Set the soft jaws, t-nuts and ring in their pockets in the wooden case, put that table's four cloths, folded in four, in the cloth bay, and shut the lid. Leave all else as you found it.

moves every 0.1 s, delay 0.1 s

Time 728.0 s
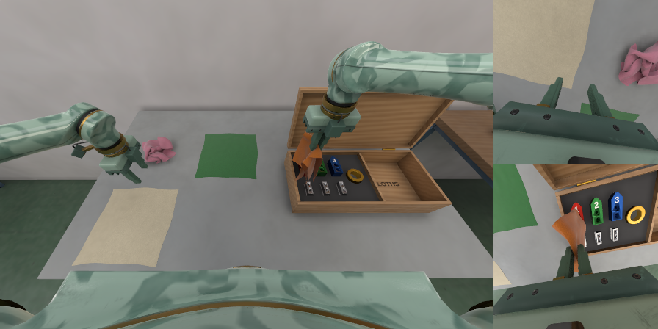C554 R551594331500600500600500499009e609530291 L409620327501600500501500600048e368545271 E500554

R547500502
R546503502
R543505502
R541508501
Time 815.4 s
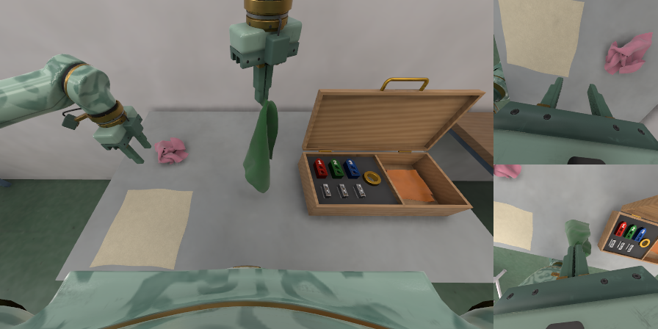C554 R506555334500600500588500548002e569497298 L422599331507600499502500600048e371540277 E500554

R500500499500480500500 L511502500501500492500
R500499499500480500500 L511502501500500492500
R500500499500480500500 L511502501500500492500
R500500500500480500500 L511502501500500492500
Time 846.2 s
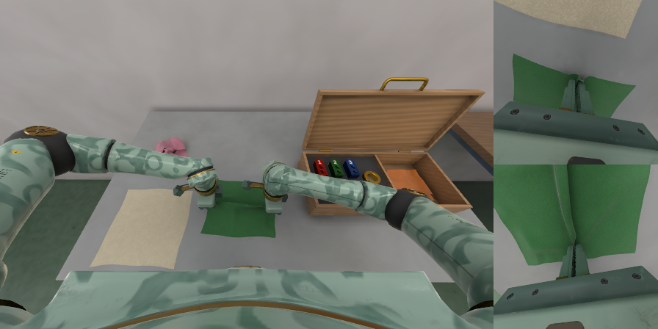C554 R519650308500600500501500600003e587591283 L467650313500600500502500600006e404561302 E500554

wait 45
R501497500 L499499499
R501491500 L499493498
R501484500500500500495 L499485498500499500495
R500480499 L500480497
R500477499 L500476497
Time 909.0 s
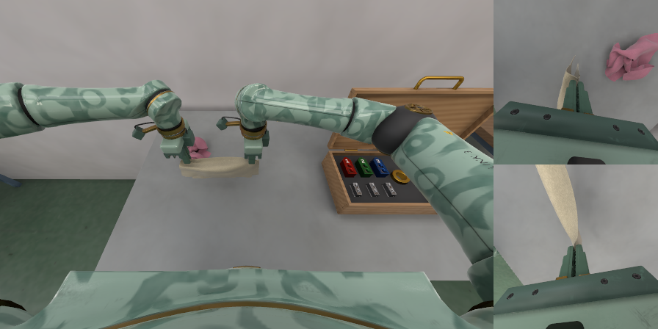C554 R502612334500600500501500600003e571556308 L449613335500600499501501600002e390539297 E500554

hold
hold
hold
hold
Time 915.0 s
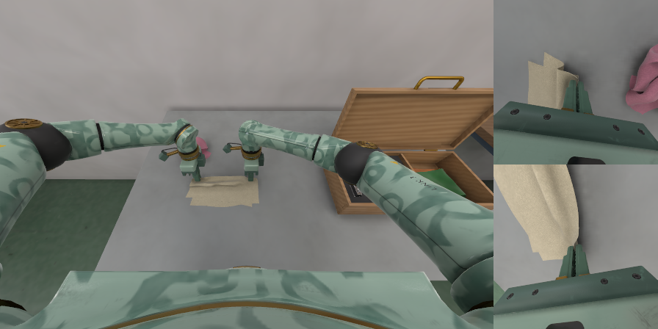C554 R502646337500598483502517598003e558574302 L449646337499599484501516599002e403558303 E500554

R500503503
R500500501500500500500 L500500501
R500499500
hold
hold
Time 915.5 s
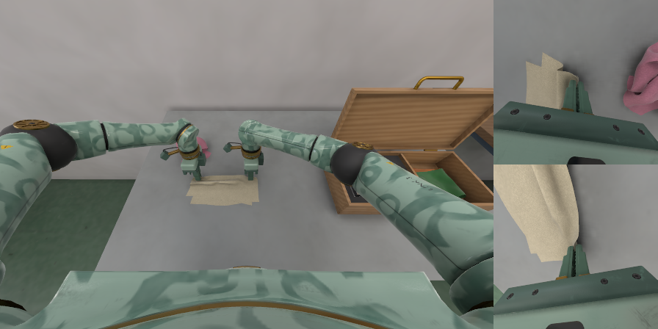C554 R502647338500598482502518598003e557574302 L449647338499599483501517599002e404558303 E500554

hold
L500500500500500500522
hold
hold
L500499499
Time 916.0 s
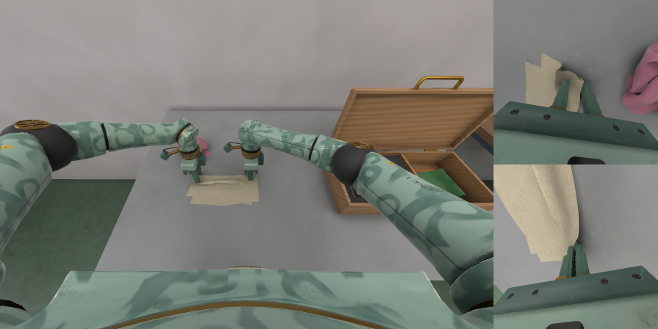C554 R502647338500598482502518598003e557574302 L449647338500599483501517599024e404559303 E500554

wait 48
L500496500501500500500
L500492500502500500500
L500490500504500500500
L499490498506501500507
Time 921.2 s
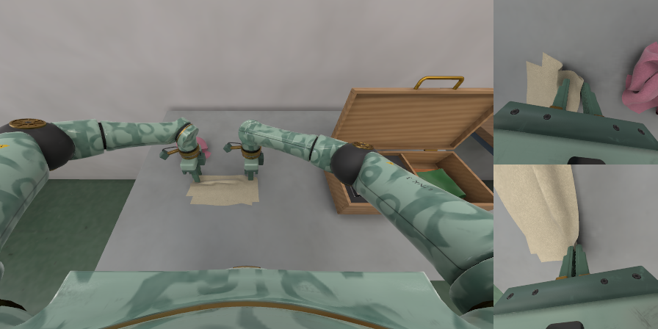C554 R502647338500598482502518598003e557574302 L449646338500599485501515599024e403557303 E500554

L497491495507504500500
L495492492507508499508
L494496490507510499500
L494499488506510499500
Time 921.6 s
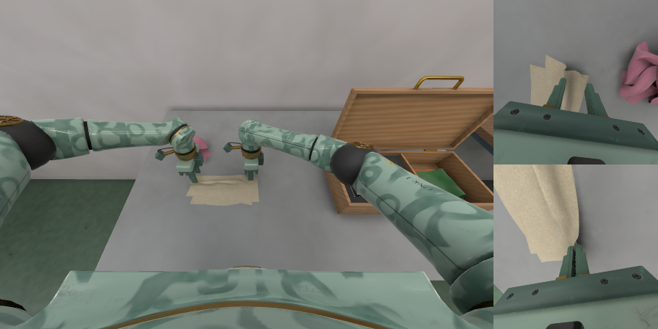C554 R502647338500598482502518598003e557574302 L448642337500600494507506600036e397554300 E500554

L495501488503509500500
L495502489501507500504
L496504491500505500500
L497504492499504500500
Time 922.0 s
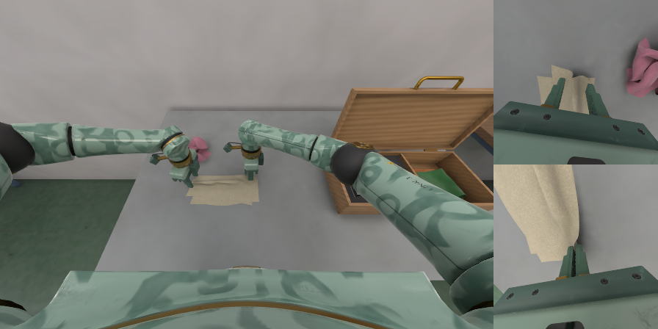C554 R502647338500598482502518598003e557574302 L445642332500600500521500598040e392553297 E500554

L498502495
hold
hold
hold
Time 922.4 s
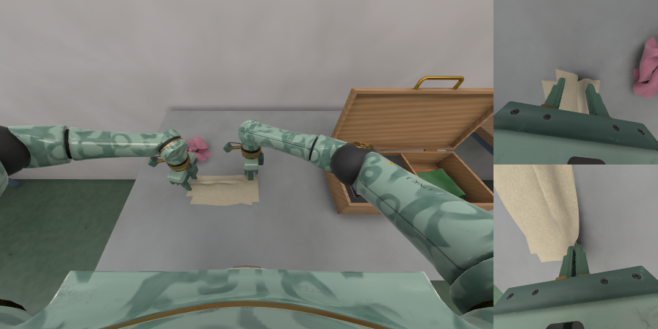C554 R502647338500598482502518598003e557574302 L445643330500600499524501597040e391554296 E500554

L502503501501502500503
L504507502501503500505
L504509501500504500500
L503510501500503500500
L503509501501502500500
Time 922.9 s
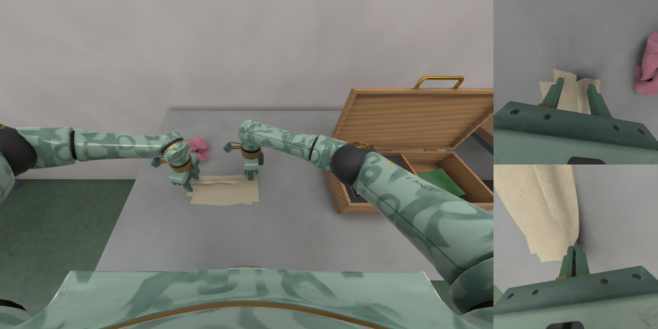C554 R502647338500598482502518598003e557574302 L446646331500600500528500596045e394556297 E500554

L502508501
L501507500
L500506499
L500504499500500500497
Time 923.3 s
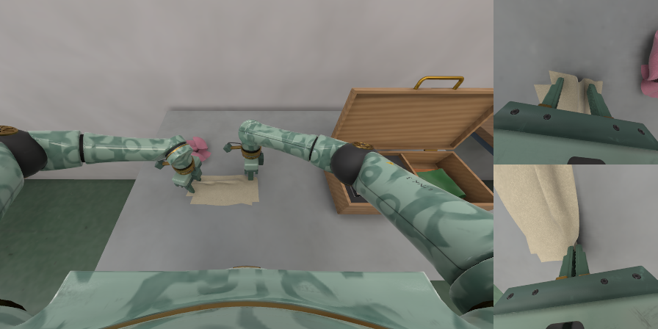C554 R502647338500598483502517598003e557574303 L446649331500600501529500596046e395557298 E500554

L500504499500500500490
L500504500500500500505
L499504500500500500509
hold
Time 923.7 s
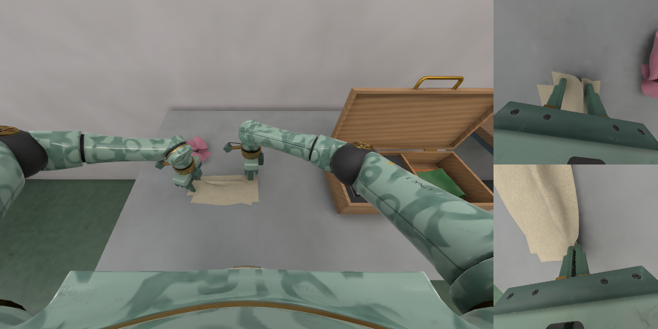C554 R502647338500598483502517598003e556574303 L447649332500600500529500596047e395557298 E500554

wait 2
L499504499
L499504498500499500503
L500504498500498500500
L500504497500497500508
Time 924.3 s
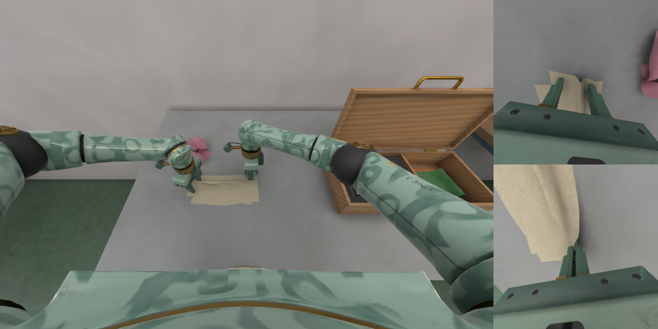C554 R502647338500598483502517598003e556574303 L447649331500600500528500596048e394557298 E500554

L501504497500496500500
L501504496500495500506
L501504496500495500500
L500504495500494500506
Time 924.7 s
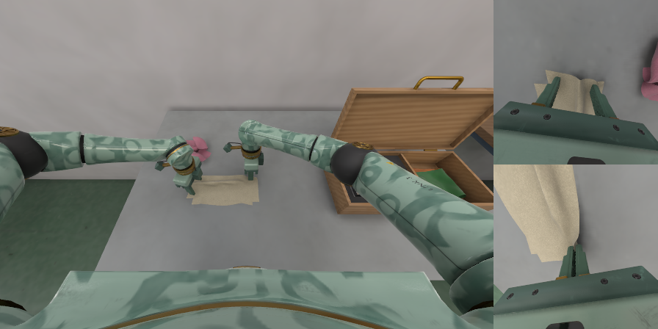C554 R502647338500598482502517598003e557574303 L447649331500600500523500597057e394558298 E500554

L501504495500494500500
L501504496500495501505
L500504496500496501500
L500504496500496500506
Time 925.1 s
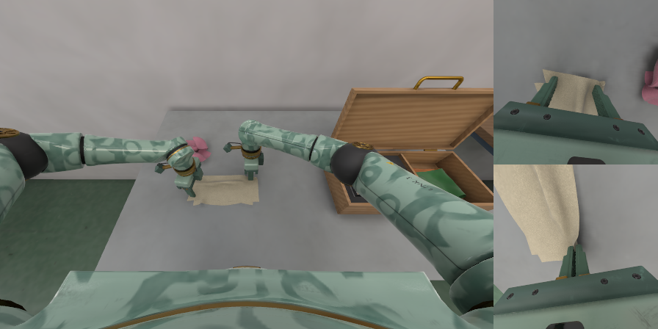C554 R502647338500598482502517598003e557574303 L448649330499600500515500599067e394558297 E500554

L500504495500495500500
L500504495500495500506
L500504495500496500500
L500504496500496500506
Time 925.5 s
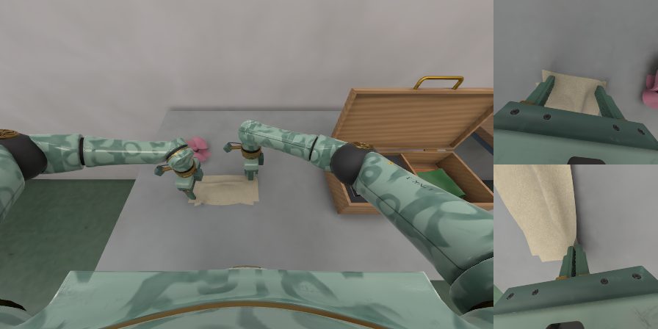C554 R502647338500598483502517598003e557574303 L448649328500600500510500600077e394559297 E500554

L500504496500495500500
L500504496500496500504
L500504496500497500500
L500504497500497500500
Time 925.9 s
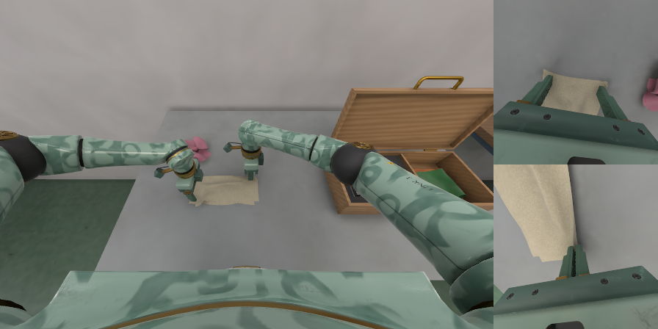C554 R502647338500598483502517598003e557574303 L448649327500600500505500600084e393559297 E500554

hold
hold
L499501498
L499498498
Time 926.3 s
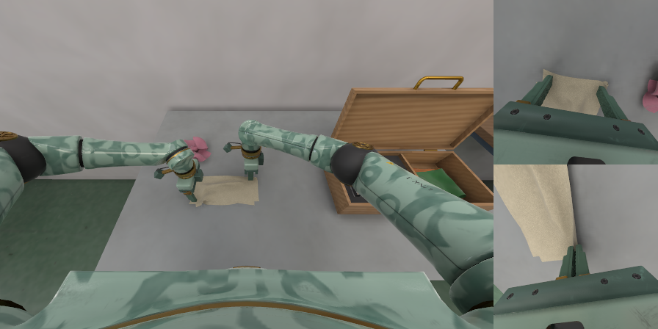C554 R502647338500598482502518598003e557574303 L448649327500600500503500600085e393559296 E500554

L499494498500500501497
L498490497500500500490
L497487495
L495486493500499500488
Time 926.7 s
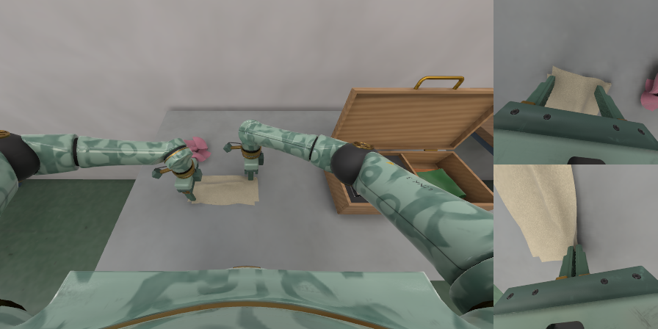C554 R502647338500598482502518598003e557574302 L447647326500600500503500600076e392558296 E500554

L493486491
L492486489500500500491
L492486488500500500500
L493488489500499500495
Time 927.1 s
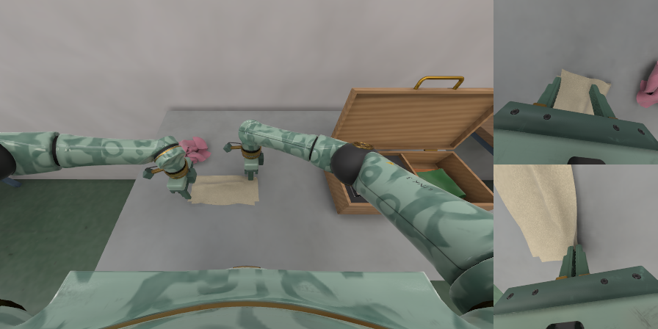C554 R503647338500598482502518598003e557574302 L444640322500600501502499600055e386553292 E500554

L494491491
L495492493
L497495495
hold
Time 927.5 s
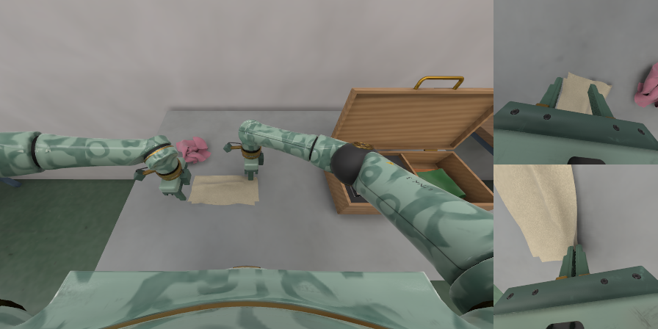C554 R502647338500598482502518598003e557574302 L442637319500600501501499600050e384551290 E500554

hold
hold
R500500499500500500523
hold
hold
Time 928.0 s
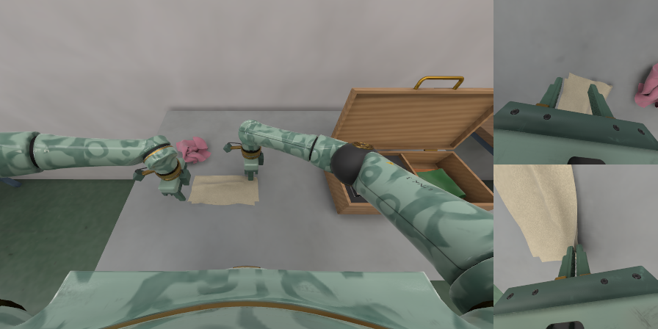C554 R502647337500598482502518598020e557574302 L442637318500600500501500600050e383551290 E500554

hold
R500499500
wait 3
R500496500501500500500 L499498500
R500492500503500500500 L497498501
R500488501505500500500 L495497502
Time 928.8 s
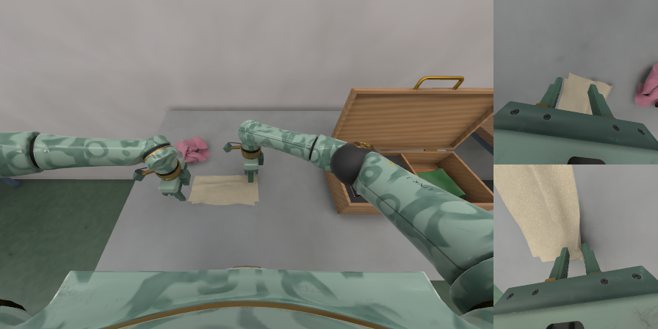C554 R502646338500599483502517599026e558574303 L442637319500600500501500600050e383551290 E500554

R499487501506501500506 L493496502500500500497
R496487499506505500500 L492495502500500500497
R494487498505510499509 L491495503
R492487497504513499500 L491495503
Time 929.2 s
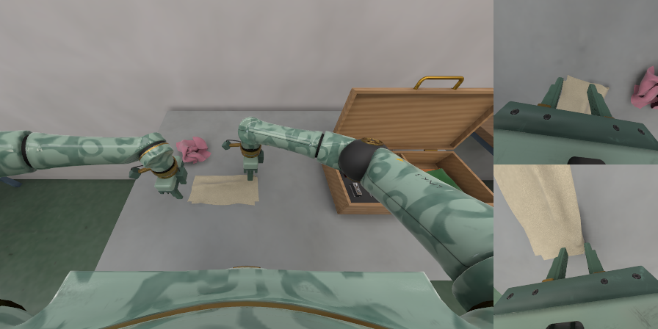C554 R501641338500600492507508599037e561571304 L439635320500600500502500600047e381550288 E500554

R490488497503515500505 L491495503
R490490497503516500500 L491495503
R490490496504516499505 L491495503
R489492496503517499500 L490495503
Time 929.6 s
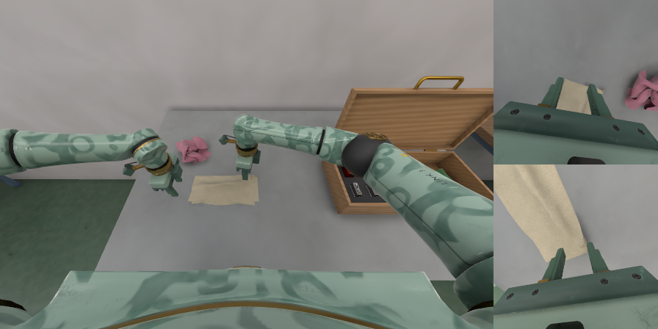C554 R497636337500600497528503596047e561568305 L435633321500600500502500600047e379548286 E500554

R489495496502516500505 L490495503500500501497
R490498496501516500500 L491494503
R491500495500516500505 L492495503500500500500
R491501495500517500500 L491495503
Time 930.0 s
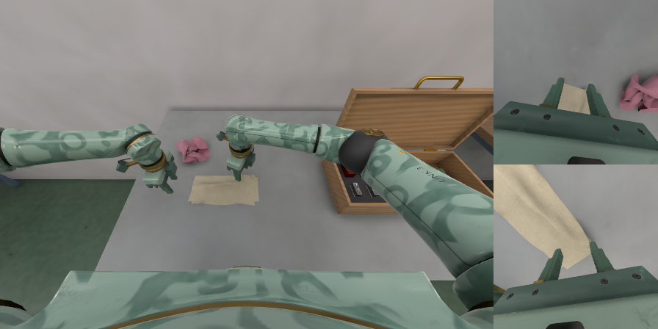C554 R493634335500600500551500586057e557567305 L431631323500600500502500600044e377546285 E500554

R491501495500517500505 L491495503
R490501495500517500500 L491494503
R490502495500516500505 L491495503500500500497
R491502495500516500500 L491495503
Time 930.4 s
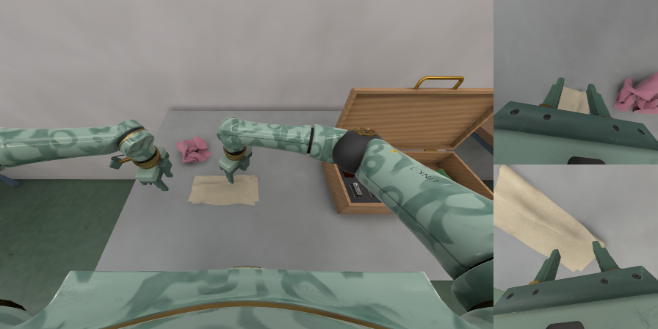C554 R489635334500600500568500573062e555567306 L428629324500600500502500600044e376545283 E500554

R491502495500516500505 L491495503
R491502496500516501500 L491495503
R491502495500516501505 L491495503
R490502495500516500500 L491495503
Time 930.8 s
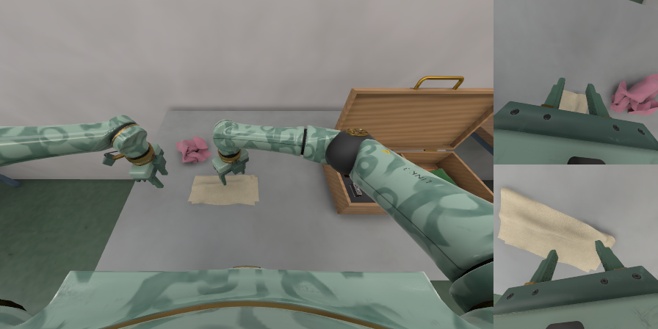C554 R485636332500600499585500552077e551568305 L424627325500600500502500600041e374544281 E500554

R490502495500517500505 L491494503500500500497
R491502495500517500500 L491495503
R491503495501516500500 L491495503
R491506496501516500500 L491495502
